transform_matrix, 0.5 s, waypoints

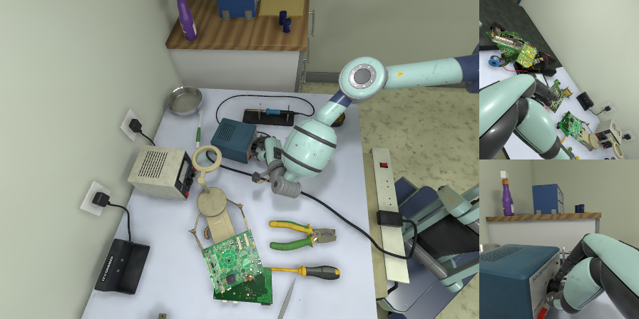R 483 -635 50, 14 -71 -69, -76 -52 39, 10, tips 16 29 124, 15 64 126, 7 43 65, -10 42 57. L 544 55 363, 1 -96 -29, -96 -9 28, 96, tips 15 12 123, 21 -106 124, 4 -106 125, -13 -107 122. Camera 717 -281 734, -20 -44 -87, -81 58 -10
right matrix: 0.631 -0.763 0.139 0.483 -0.470 -0.519 -0.714 -0.635 0.617 0.385 -0.687 0.050; gripper: 0.010; thumb: 0.016 0.029 0.124; index: 0.015 0.064 0.126; middle: 0.007 0.043 0.065; ring: -0.010 0.042 0.057
left matrix: 0.291 -0.957 0.006 0.544 -0.271 -0.088 -0.958 0.055 0.918 0.277 -0.285 0.363; gripper: 0.096; thumb: 0.015 0.012 0.123; index: 0.021 -0.106 0.124; middle: 0.004 -0.106 0.125; ring: -0.013 -0.107 0.122

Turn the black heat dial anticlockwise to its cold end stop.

right matrix: 0.631 -0.763 0.139 0.483 -0.470 -0.519 -0.714 -0.636 0.617 0.385 -0.686 0.048; gripper: 0.020; thumb: 0.016 0.022 0.124; index: 0.015 0.071 0.126; middle: 0.007 0.044 0.070; ring: -0.010 0.040 0.063
left matrix: 0.290 -0.957 0.006 0.544 -0.271 -0.088 -0.958 0.054 0.918 0.276 -0.285 0.363
